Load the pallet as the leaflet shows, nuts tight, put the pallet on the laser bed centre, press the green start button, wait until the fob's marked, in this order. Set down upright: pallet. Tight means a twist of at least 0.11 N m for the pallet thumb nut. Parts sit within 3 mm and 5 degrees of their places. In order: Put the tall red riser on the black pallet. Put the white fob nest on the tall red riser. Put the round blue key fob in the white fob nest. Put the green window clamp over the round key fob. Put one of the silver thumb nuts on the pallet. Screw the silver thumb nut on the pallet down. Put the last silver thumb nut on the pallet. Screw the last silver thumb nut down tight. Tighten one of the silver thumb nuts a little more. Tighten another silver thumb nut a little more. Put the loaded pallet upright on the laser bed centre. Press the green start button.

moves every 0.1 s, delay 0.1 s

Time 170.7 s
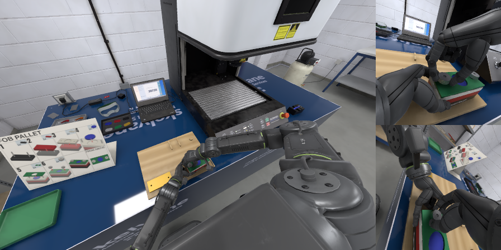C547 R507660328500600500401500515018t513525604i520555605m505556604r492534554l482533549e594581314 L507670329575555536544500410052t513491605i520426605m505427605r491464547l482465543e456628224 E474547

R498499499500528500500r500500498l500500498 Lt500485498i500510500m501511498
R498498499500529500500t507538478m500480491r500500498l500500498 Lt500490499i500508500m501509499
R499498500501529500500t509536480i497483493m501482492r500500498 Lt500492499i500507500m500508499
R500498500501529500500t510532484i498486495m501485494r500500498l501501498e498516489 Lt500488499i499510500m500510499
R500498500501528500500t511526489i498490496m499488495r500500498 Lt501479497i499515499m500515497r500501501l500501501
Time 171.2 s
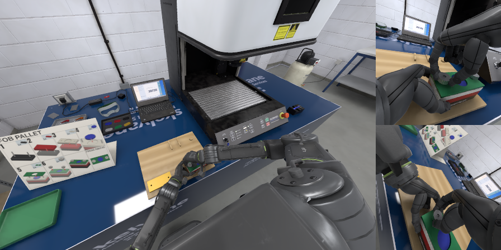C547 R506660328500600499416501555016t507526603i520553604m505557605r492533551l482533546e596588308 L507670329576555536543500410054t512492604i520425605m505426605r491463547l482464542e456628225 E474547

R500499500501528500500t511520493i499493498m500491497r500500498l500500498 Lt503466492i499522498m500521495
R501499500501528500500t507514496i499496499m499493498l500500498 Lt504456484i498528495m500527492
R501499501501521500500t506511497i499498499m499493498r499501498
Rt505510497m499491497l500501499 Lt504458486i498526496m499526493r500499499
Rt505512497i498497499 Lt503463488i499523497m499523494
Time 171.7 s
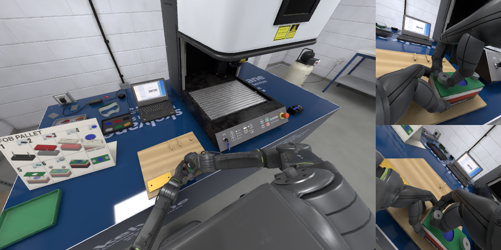C547 R506660328499600500443500582016t515527604i520552604m506558605r492534548l482534543e594596304 L507670329576554536543500410051t513490604i520426605m506426605r492464548l481465543e456628225 E474547

R502499500t501515495i498495498m499488495r500501500 Lt502470493i499519499m499519496l500499499
R502499500500501499500t501524490i498490497m499484493 Lt501479496i499514499m500515497
Rr500501500 Lt501485498i499511500m500512498
Rm499484493r500501499 Lt500490499i499509500m500509499
Rt500519493i499493498m498486495 Lt500492499i500507500m500508499
R503499501501498499500t500508497i499497499m499494498 Lt500488499i500510500m500510499
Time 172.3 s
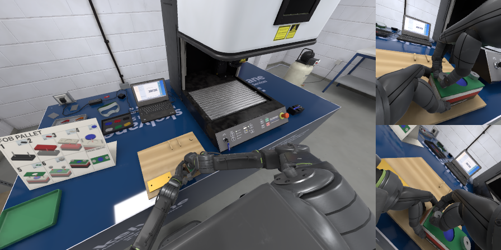C547 R506660328499600499444500583013t517528604i520550604m506557605r492535547l482535543e593597304 L508670329576554536543500410053t513492604i520426605m505426605r492464547l481465542e456628225 E474547

R503499502501496499500t500500499i500501500m500501500r500499501 Lt501479497i499515499m500515497r500501501l501501501
R502499502500494499500t500499500i500502500 Lt502465492i498522498m500521495
R502499501500492500500t499499500i500502500m500502500 Lt504455484i498528495m500527492
R501500499500475500500t498500500i499501500m500503500
R501500498500455499500m500502500 Lt504457485i499526496m500525493r500499499
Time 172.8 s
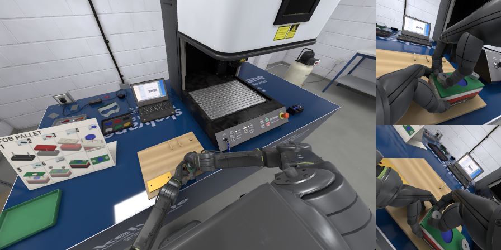C547 R506659329500600500437500578019t519524604i520553605m506558605r492534548l482535543e593595304 L507670329576555536543500410052t513491604i520427605m505427605r492464548l482466543e456628225 E474547

R501500498500442499500i500500499m501500500 Lt503461488i499523497m499522494l500499499
R501499499499439500500t497501499m500498500e494457534 Lt502469492i499519498m499519495
R500498501500453502500t495499500i500502500m499496500r500499508l500498507 Lt501478496i499514499m500514497
R500497502500476502500t496498501i500503502m499496501e492477519 Lt500485498i499510500m500511498
R500498501500499501500t496499500i500503501m499501500r500500506 Lt500489499i499508500m501509499
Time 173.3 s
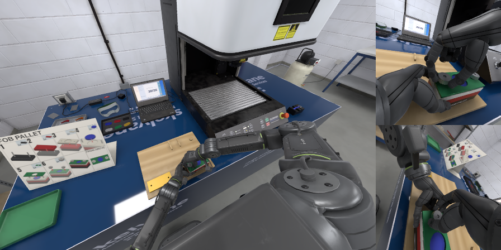C547 R506660328501600500401501512021t516522604i520555604m506557605r492533552l482533546e593581314 L507670329575555536544500410052t513492604i520426605m505427605r492464547l482465542e456628224 E474547

R500499499500515500500t499517495i499494498m500494497r500501500l500500501 Lt500491499i499507500m500507499
R500499498500524500500t502533486i498485495m499487494r500500498l501500498 Lt500488499i500509500m500509499
R499499498500527500500t505541477i497480492m499481491r500500497 Lt501479497i499513499m500514497r500501501l501501501
R499498498500528500500t505539478 Lt502466492i499521498m500520495
R498498499501528501500t506539477i498480492m500481491r500500498l501500498 Lt504455485i498527496m500526493
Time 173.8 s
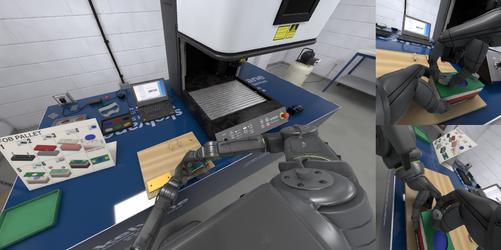C547 R506660328501600499407501537017t512525604i519554604m504555604r492534553l483533548e595583312 L507670329575555536544500410053t513492604i520426605m505427605r492464547l482465543e456628225 E474547

R499498500501529500500t508538478r500500498 Lt504455484m500526492
R499498500501529500500t509535481i498484494m499483492r500500498l500500498 Lt504457486r500499499l500499500
R499498498501528500500t509529487i495490497m496486495r500500498l500500498 Lt503462488i499522497m499522494
R499498499501528500500t511522492i495495498m496490496r500500498 Lt502469493i499518499m499519496l500499499
R499498499501523500500t513515496i496497499m499493498r500500498l500501498 Lt501478496i499514499m500514497
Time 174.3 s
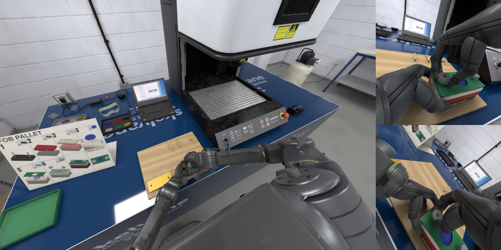C547 R506660328500600500431500573016t507526603i522552605m505556605r492534550l483533545e595592307 L507670329575555536544500410052t513491604i520426605m505427605r492464547l482465543e456628225 E474547

R499499500500514500500t512510497i497498499m500495498r500501498 Lt501484498i499511500m501512498
R500499499t509508498i498498499m500496498 Lt500489499i500509500m501510499
Rt507507499i499499500m500497499l500501499 Lt500491499i500508500m500509499
Rt503511497i499496499m500494498r499501500l500501500 Lt501485499i500511500m500512498
Rt503521492i499491497m500490496 Lt502475496i499516499m499517497r499501501l500501501
Rt502511497i499495499m500495498 Lt503460488i498524496m499524493
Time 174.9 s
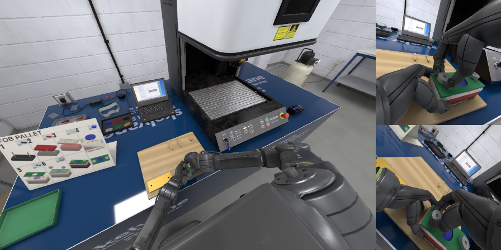C547 R506660328500600500444500583018t515524604i520554605m505555605r491535548l482534544e593596304 L507670329576555536543500410052t513492604i520426605m505427605r491464547l482465543e456628225 E474547

Rt500499500i500501500m500501500r501499500l500499500 Lt504455484i498527495m499527492
Rt500498500
Rt500498500i500502500m500502500 Lt504457485i498526496m500525493r500499499
Rt500498500i500502500m500502500 Lt503463489i499521497m501521494l500499499
Rt500497500i500503500m500503500 Lt502471493i499517499m501517496
Ri500502500m500502500 Lt501480497i500512500m501513498
Rt499498500i500502500r499500503l500500502 Lt500485498i499510500m500511498
R499494498t499497500i500503500m500502500r499499503 Lt500489499i499508500m500509499
R500485499r499500506l500501504e501493506 Lt500491499i499507500m500508499
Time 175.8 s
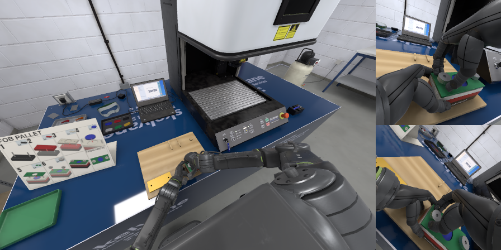C547 R506660328500600500444500583028t514519604i520559605m505560605r492534550l482533544e593596305 L507670329575555536543500410053t513492604i520426605m505426605r491464547l481465543e456628225 E474547

R504482501500496500500t499498500r500501504l500499504e506485507 Lt500486499i500511500m500511498
R510486505500490500500r500501503 Lt501474496i499517499m500516497r500501501l501501501
R515493507500483500500t499500500r500500502l501499502 Lt503460489i499524497m500523494
R519497509500480500500 Lt504455484i498527495m500526492
R521499510500478500500l500500501 Lt504455483r500499500
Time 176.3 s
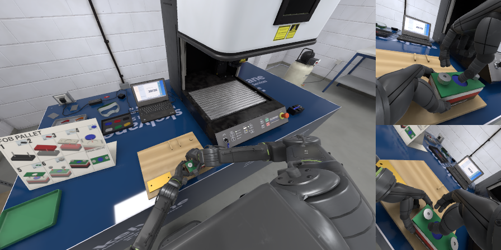C547 R510655331500600500433500574032t513517604i520561605m505561605r492534555l482533549e597589306 L507670329576555536543500410052t513491605i520427605m505427605r491465548l482465543e456628225 E474547

R521499511500478500500l500500501 Lt504456484r500499499
R521499511500478500500 Lt503461488i498523497m499522494l500499499
R521499510500479500500 Lt502469492i499518498m499519495
R521499510500479500500 Lt501478496i499514499m500514497
R521499511500479500500 Lt500484498i500510500m501511498
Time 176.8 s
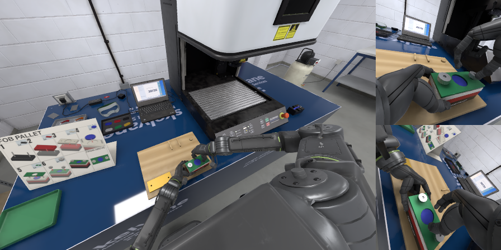C547 R520655336501600499412501548032t513517604i520561605m505561605r492534555l482533550e603577307 L507670329575555536544500410052t513491605i520426605m505427605r491464547l482465543e456628224 E474547

R519500511500480501500 Lt500488499i500508500m501509499
R516503509500483501500 Lt500491499i500507500m500508499
R511508505501488500500 Lt500488499i499509500m500509499
R505513501 Lt501479497i499514499m500514497r500500501l501501501
R501512499 Lt502465492i499521498m500521495r500501501
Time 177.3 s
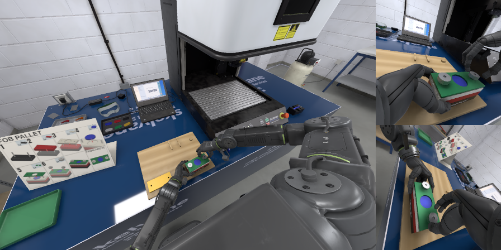C547 R527657340500600500403500524032t513517604i520561605m505561605r492534555l482533550e604571309 L507670329575555536544500410053t513492604i520426605m505427605r491464547l482465543e456628224 E474547

R500507498 Lt504455484i498527495m500526492
R499502498500500500500 Lt504455484i498527496
Lt504456485i498526496m499525493r500499499
Lt503461488i499522497m499522494l500499499
Lt502469492i499518498m499518496
Rt500505500i500496500m500495500 Lt501478496i499514499m500514497r500500499
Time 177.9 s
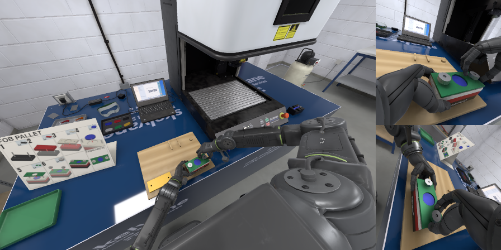C547 R527660340500600500403500523032t513517604i520561605m505561605r492534555l482533550e603572309 L507670329575555536544500410052t513491605i520426605m505427605r492464547l482465543e456628224 E474547

R500499498500501500500 Lt500487499i499509500m500510499
R500499498500503500500i500496500 Lt500490499i499507500m501508499
R500499498500504500500t500504500i500496500m500496500 Lt500492499i500506500m501507499
R500499497500509500500t500502500i500498500m500499500 Lt500488499i500508500m500509499r500500501l500500501
R499499497500517500500t501515495i499493498m500493497r500500499l500500499 Lt501478497i499514499m500514497l500501501
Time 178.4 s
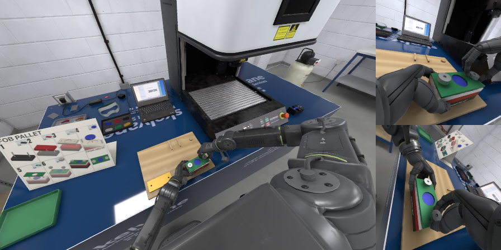C547 R527660340500600500404500526022t513522604i520556605m505556605r492534555l482533550e603572309 L507670329575555536543500410054t513492604i520426605m506427605r492464547l482465542e456628224 E474547

R499499497500524500500t503530487i498486495m499485493r500500497l501500498 Lt503464491i499522498m500521495r500501502
R499499498501527500500t506539478i497480492m499479490 Lt504455484i498527496m499526492r500500501
R499498498501528500500m499480490l501500498 Lt504455484r500500499
R499498499501529500500t510538478i497480492m500478489r500500498l501500498 Lt504457485i498526496m499525493
R499498500501529500500t510536480i498481493r500500498 Lt503462489i499522498m501522495l500499499
